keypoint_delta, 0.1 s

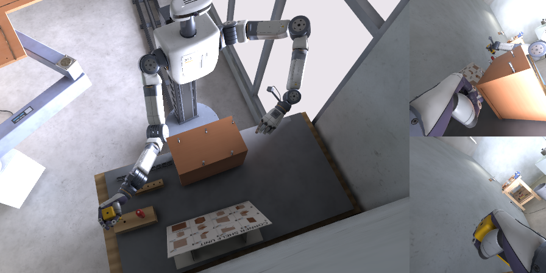R -360 1087 133, 13 -5 -99, -98 -17 -12, 0, tips 23 50 101, 20 49 118, 5 30 86, -8 26 86, -23 38 100. L 256 1191 591, -43 83 -36, 53 55 65, 0, tips 21 -44 80, 18 -48 125, 6 -44 74, -10 -40 66, -22 -38 59. Base. Camera 1412, 0 90 43, 100 0 0

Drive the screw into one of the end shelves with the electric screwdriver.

R500499501500500501500500501t502528478i500487493m501499490r501493487l505496497 L500500501t500500500i500500500m500500500r500500501l500500500
